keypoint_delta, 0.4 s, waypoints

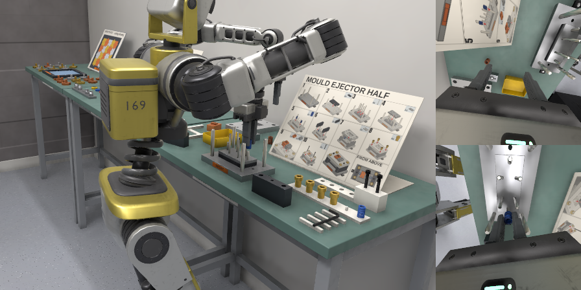R 109 387 1210, 0 100 0, 64 0 77, 17. L 179 312 1408, 0 100 0, -82 0 -58, 68. Base. Camera 488, 1 32 95, 100 -4 0

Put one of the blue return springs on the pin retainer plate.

R500525500506500508494500493 L500500500500500500500500500 B500500500
